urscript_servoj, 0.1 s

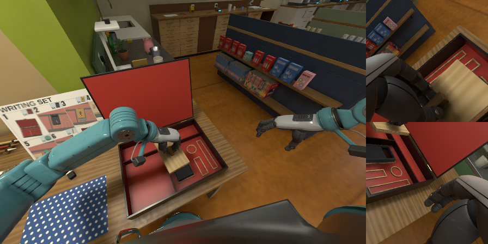R joints 46 119 -61 135 118 -30 -36, 302 -379 1023, 0 0 -100, 77 63 0, 80, tips 15 -1 125, 21 94 125, 4 94 126. L joints 58 25 -65 119 57 -74 7, 372 -16 962, 0 0 -100, -29 96 0, 10, tips 17 -33 124, 21 -58 125, 5 -58 125. Torso joints 340. Base. Head -12 49. Camera 134 -16 1393, 65 -13 -75, -20 -98 0
servoj([0.8013, 2.0745, -1.0651, 2.3477, 2.0530, -0.5154, -0.6219]) # right
rq_move(42) # right
set_thumb([0.015, -0.001, 0.125]) # right
set_index([0.021, 0.094, 0.125]) # right
set_middle([0.004, 0.094, 0.126]) # right
servoj([1.0116, 0.4405, -1.1392, 2.0687, 0.9966, -1.2875, 0.1259]) # left
rq_move(227) # left
set_thumb([0.017, -0.033, 0.124]) # left
set_index([0.021, -0.058, 0.125]) # left
set_middle([0.005, -0.058, 0.125]) # left
set_torso([0.340])
set_base([0.000, 0.000, 0.0000])
set_head([-0.2019, 0.8515])

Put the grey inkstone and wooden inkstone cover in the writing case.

rq_move(43) # right
servoj([0.9947, 0.3982, -1.1716, 2.0254, 0.9668, -1.2623, 0.1019]) # left
rq_move(255) # left
set_thumb([0.018, -0.055, 0.116]) # left
set_index([0.021, -0.044, 0.120]) # left
set_middle([0.005, -0.050, 0.122]) # left
set_head([-0.2043, 0.8506])
